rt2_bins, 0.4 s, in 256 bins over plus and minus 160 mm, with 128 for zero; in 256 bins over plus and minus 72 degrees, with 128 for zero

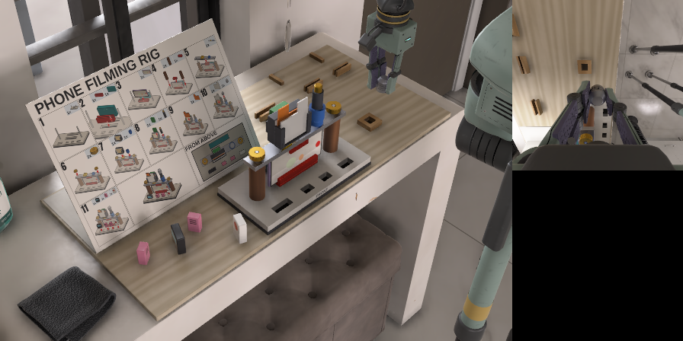R 521 -47 161, 0 -1 -100, -100 -3 0, 25. Base. Camera -235 953 1039, 56 -48 -68, -65 -76 0

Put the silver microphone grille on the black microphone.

0 135 186 170 128 129 128 223 128 128 128
